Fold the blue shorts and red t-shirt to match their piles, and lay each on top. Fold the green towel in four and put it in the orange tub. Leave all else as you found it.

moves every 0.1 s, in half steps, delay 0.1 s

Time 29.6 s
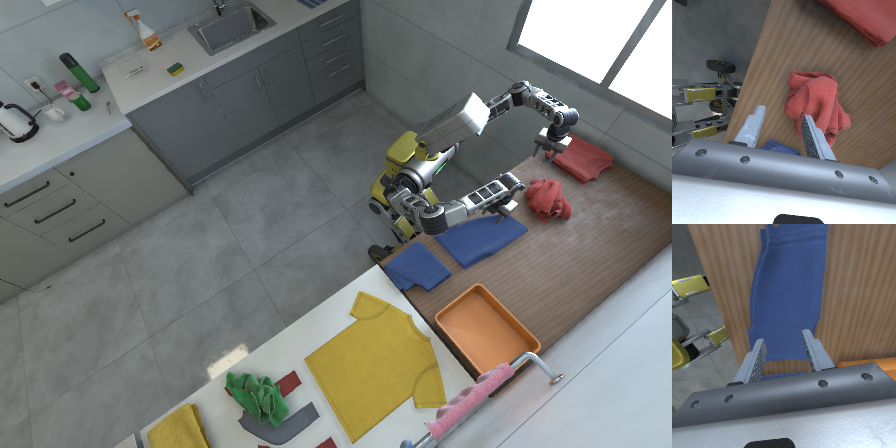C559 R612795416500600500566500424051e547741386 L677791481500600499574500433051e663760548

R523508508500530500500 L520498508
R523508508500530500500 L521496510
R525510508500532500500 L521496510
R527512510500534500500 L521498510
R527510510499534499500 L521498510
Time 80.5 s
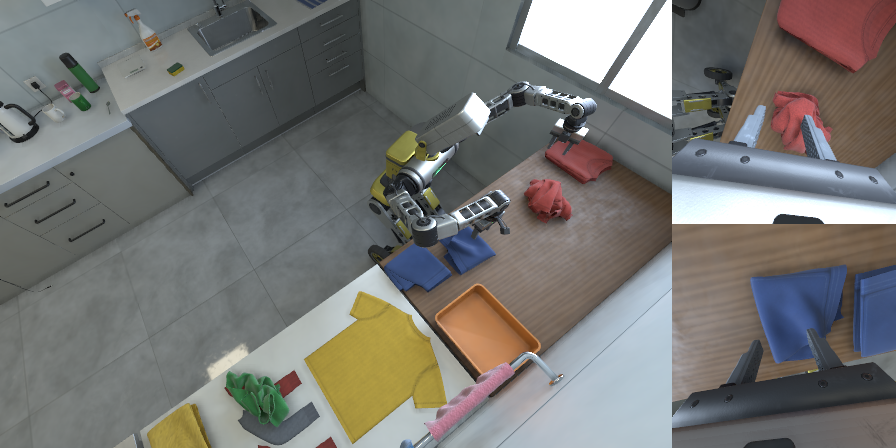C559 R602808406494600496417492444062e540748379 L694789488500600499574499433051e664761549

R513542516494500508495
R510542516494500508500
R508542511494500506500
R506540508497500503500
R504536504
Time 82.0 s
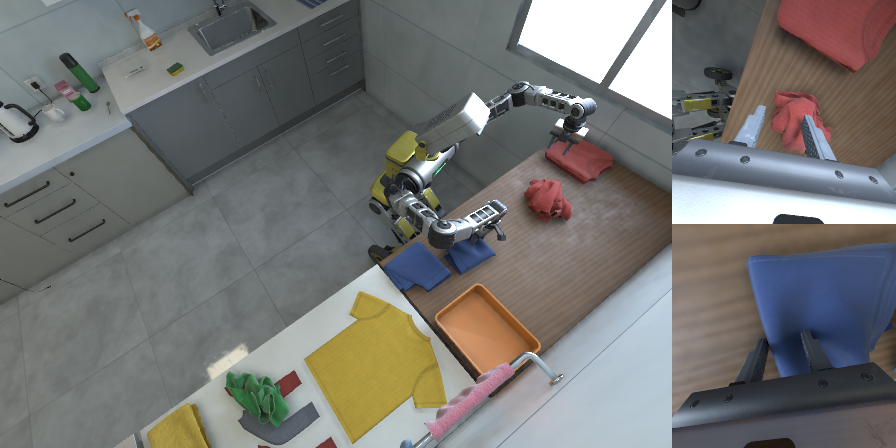C559 R606835410486598490418483445047e555758380 L694789488500600499574499433051e664761549

R499506499
hold
R500504500
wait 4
R497504500500500500496
hold
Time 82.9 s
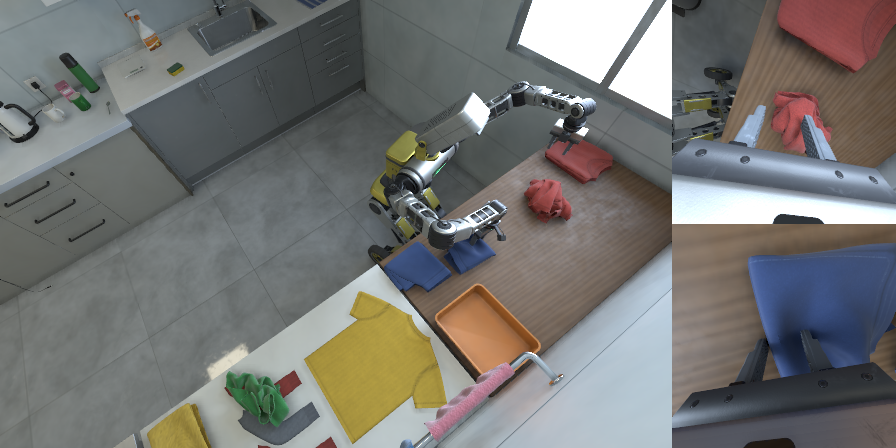C559 R606835410486599490418483445047e555758380 L694789488500600499574499433051e664761549

R497504497500500500494
R494504497
R494504497500502500490
hold
R497504497500500500497
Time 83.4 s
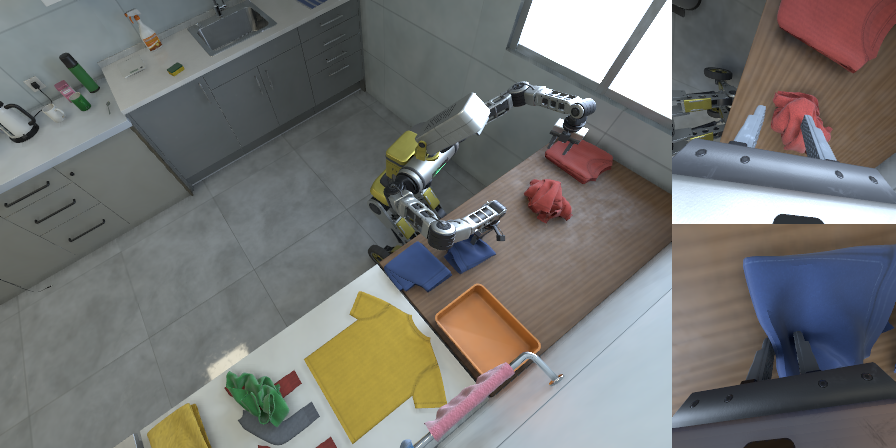C559 R605835410486599490418483446028e554758380 L694789488500600499574499433051e664761549

R497504497
R497504497500500500493
R494504497
R494506497501500501494
R494504497
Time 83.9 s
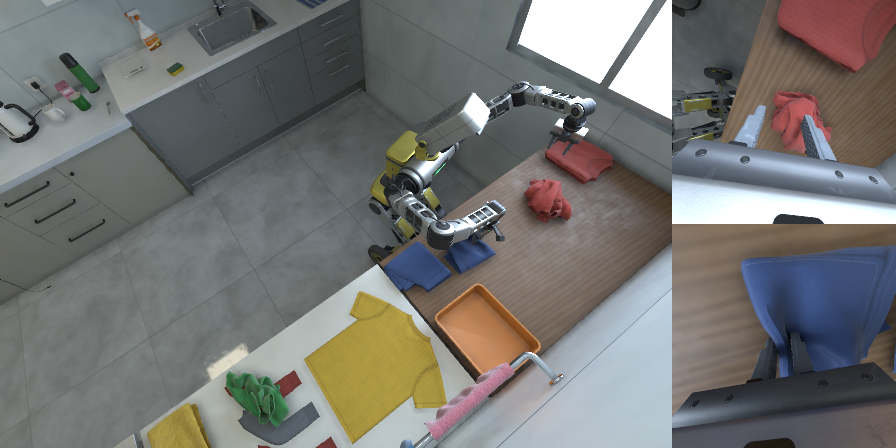C559 R604835409486598489418483446020e553758380 L694789488500600499574499433051e664761549

R494504497500500500493
R493504496
hold
R496506496
R493504496501500501494
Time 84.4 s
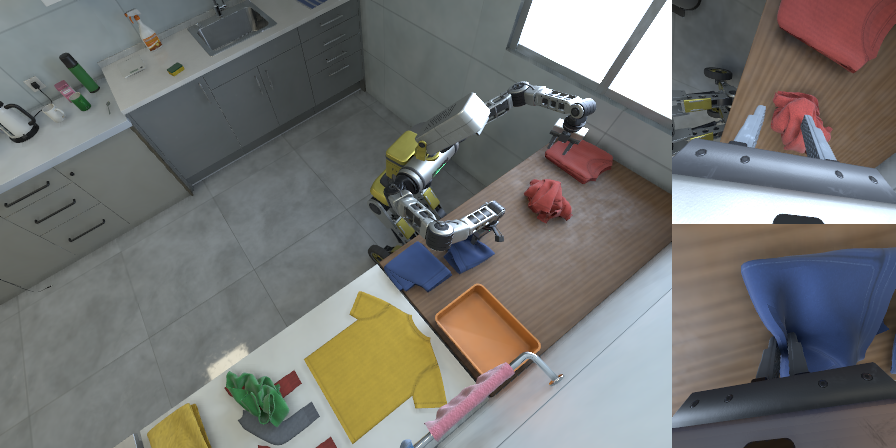C559 R604834409487599490418483445012e552758379 L694789488500600499574499433051e664761549

R493504496
R494504497500500500495
R497504497499500501495
R497504497499500501495
hold
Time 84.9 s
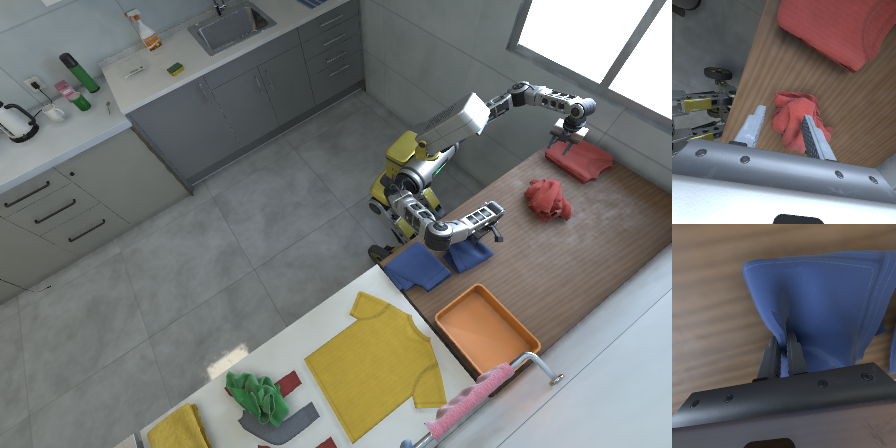C559 R603834408486599490418483445010e551758379 L694789488500600499574499433051e664761549

hold
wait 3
R499498499501500501500
R497492500
R497486500
R499482499
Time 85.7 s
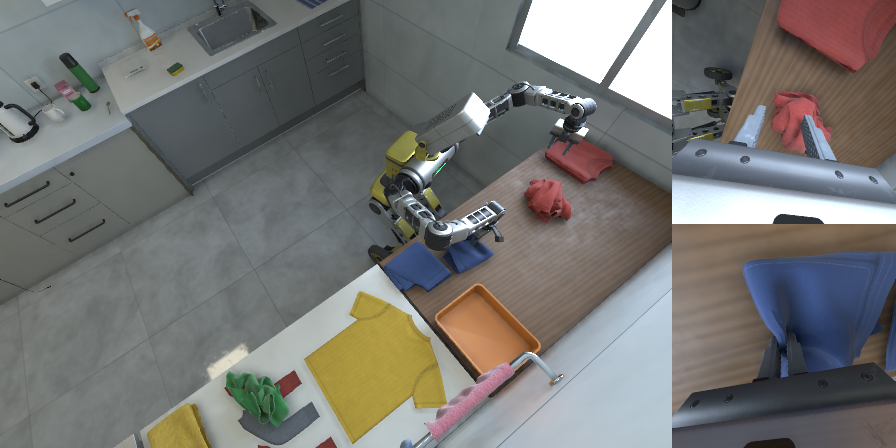C559 R603833408486598490418483445010e551758379 L694789488500600499574499433051e664761549

R500478500501500501500
R500476500
R500476500
R499474499
R497472497501500499500
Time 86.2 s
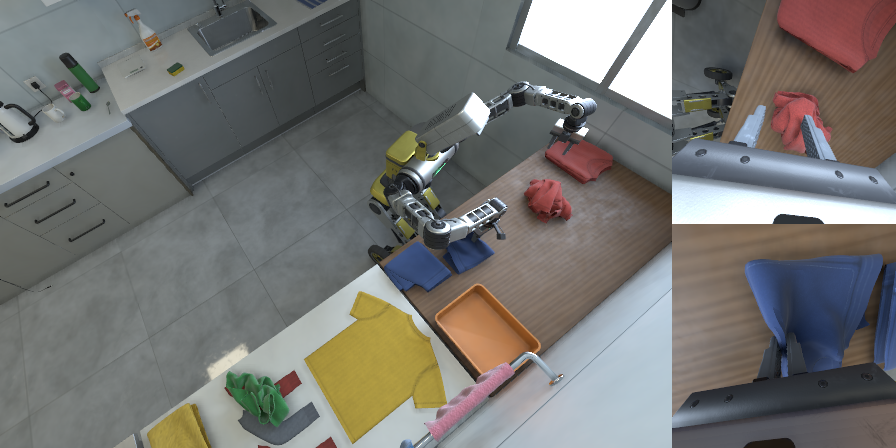C559 R602827408485598491418482445010e550755379 L694789488500600499574499433051e664761549

R497472497
R494468497501500499500
R492464494501500499500
R490462493503500497500
R489462492503500497500
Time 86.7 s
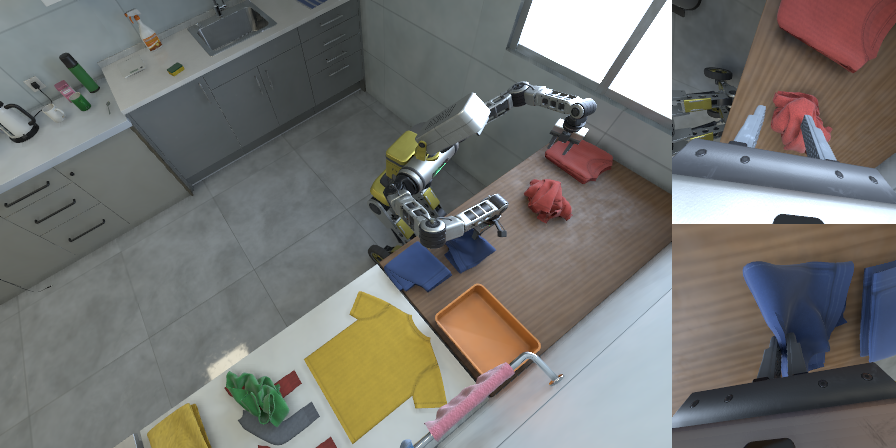C559 R601818407487599492418484445010e546752379 L694789488500600499574499433051e664761549

R486460492503500497500
R484458490503500494500
R484456490503500494500
R484456490504500496500
R484458487504500496500
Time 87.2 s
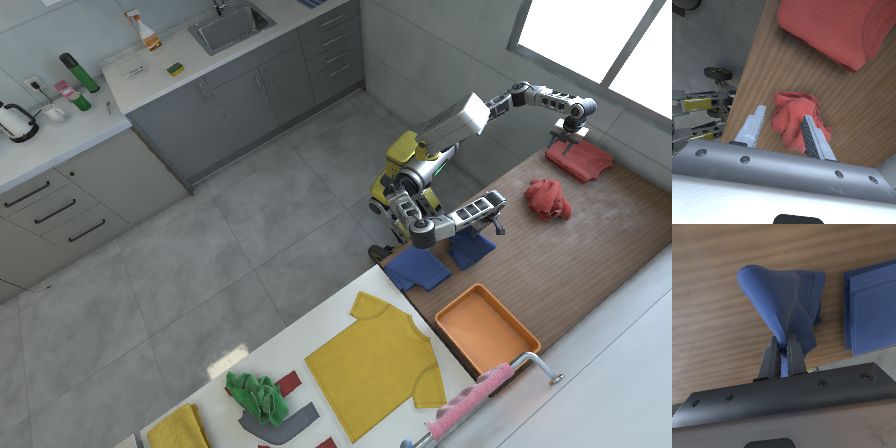C559 R597807404491599495417489445010e537749378 L694789488500600499574499433051e664761549

R484458487504500493500
R483460489503500494500
R484460490504500496500
R486464489504500496500e472490503
R487466490504500496500
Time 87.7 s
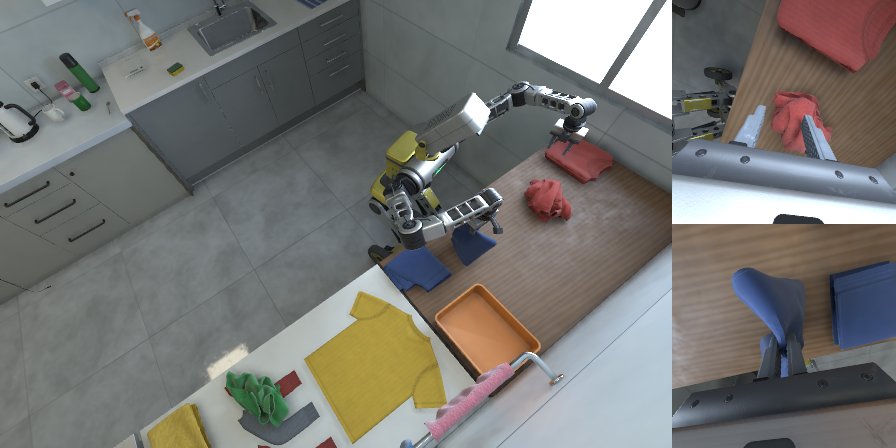C559 R593796401496600498417496444010e528748377 L694789488500600499574499433051e664761549

R487470493501500496500
R490474493501500496500
R492478494
R493482496501500499500
hold
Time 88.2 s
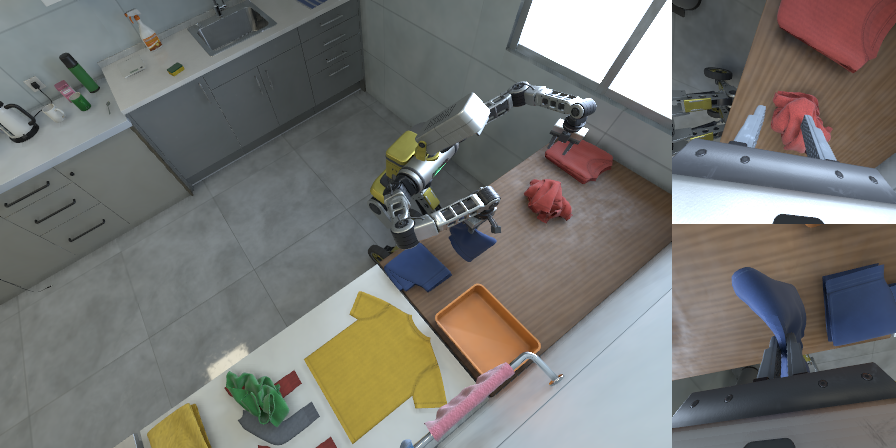C559 R590789399499600500417499444010e523746378 L694789488500600499574499433051e664761549

hold
hold
hold
hold
hold
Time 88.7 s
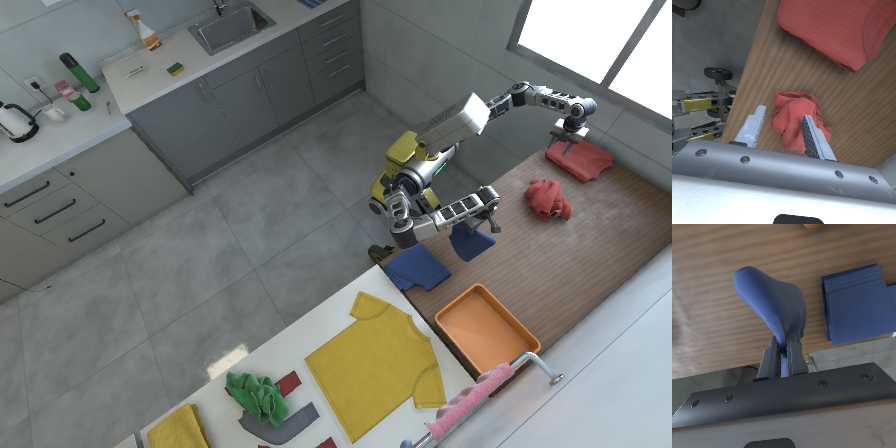C559 R589788399499600500417500444010e522746378 L694789488500600499574499433051e664761549

hold
hold
hold
hold
R500498500
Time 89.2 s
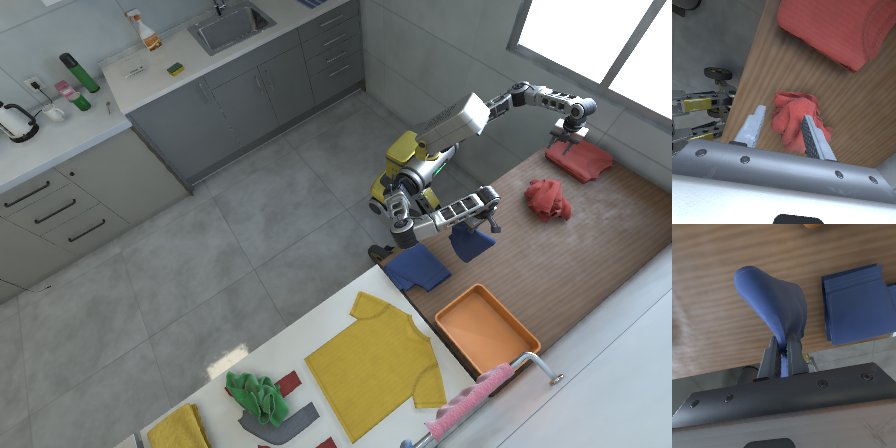C559 R589788399499600500417500444010e522746378 L694789488500600499574499433051e664761549

hold
hold
hold
hold
hold
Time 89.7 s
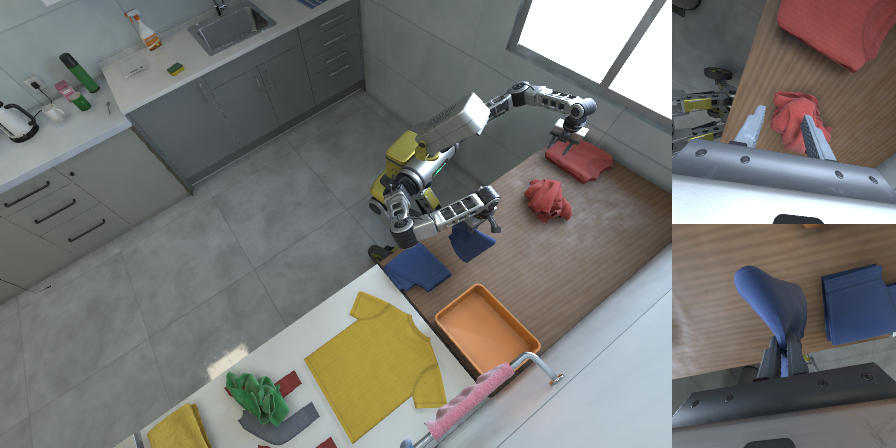C559 R589788399499600500417500444010e522746378 L694789488500600499574499433051e664761549

hold
hold
hold
hold
hold
